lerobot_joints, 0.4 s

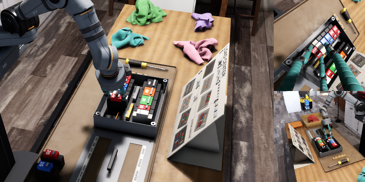R joints -25 46 46 104 21 56 -65, 555 71 936, 0 47 -88, -1 88 47, 51. Torso joints 828. Base. Camera 836 -934 1837, -15 75 -65, 97 22 3
{"j1.pos": -25.5, "j2.pos": 46.3, "j3.pos": 45.8, "j4.pos": 103.7, "j5.pos": 21.3, "j6.pos": 55.5, "j7.pos": -64.8, "grip.pos": 40, "t1.pos": 827.6, "forward.pos": 0.0, "left.pos": 0.0, "turn_left.pos": 0.0}

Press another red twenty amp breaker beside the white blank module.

{"j1.pos": -25.5, "j2.pos": 46.4, "j3.pos": 46.0, "j4.pos": 103.7, "j5.pos": 21.6, "j6.pos": 55.3, "j7.pos": -65.0, "grip.pos": 9, "t1.pos": 827.6, "forward.pos": 0.0, "left.pos": 0.0, "turn_left.pos": 0.0}
